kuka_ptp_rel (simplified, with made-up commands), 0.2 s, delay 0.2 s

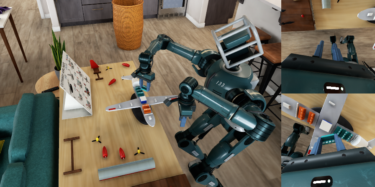R joints 109 39 -94 95 -75 96 17, 471 -173 192, 0 1 -100, 64 -77 -1, 39. L joints 135 49 -108 103 -59 100 -143, 404 230 287, 1 0 -100, -26 -96 0, 29. Torso joints 288. Base. Camera 779 902 1069, -20 -75 -64, -97 25 1

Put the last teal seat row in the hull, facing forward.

R: PTP_REL {A1 -2.32, A2 5.14, A3 -0.21, A4 -0.71, A5 -2.31, A6 -0.66, A7 -21.66}
R: GRIP(28.2)
L: PTP_REL {A1 -0.02, A2 -0.07, A3 0.00, A4 -0.04, A5 0.00, A6 -0.01, A7 0.02}
